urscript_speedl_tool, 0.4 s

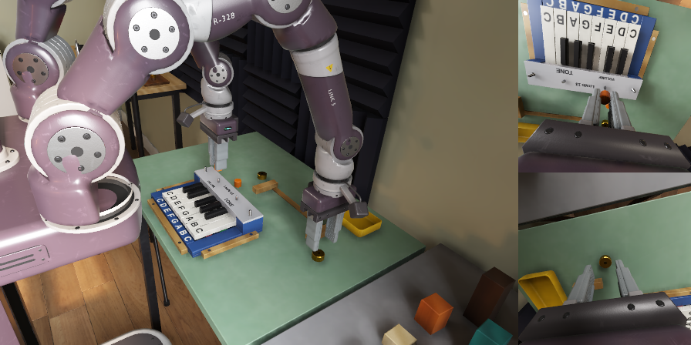R 150 488 580, 0 100 0, -84 0 -54, 40. L -79 437 790, 0 100 0, -53 0 85, 19. Base. Camera 541, 2 50 86, 100 -5 0

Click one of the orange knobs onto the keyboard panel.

speedl(in_tool([-0.002, 0.000, 0.011, 0.00, 0.00, 0.00]), a=5) # right
rq_move(146) # right
speedl(in_tool([0.000, 0.002, 0.008, 0.01, -0.01, 0.00]), a=5) # left
rq_move(255) # left
set_base([0.000, 0.000, 0.000])
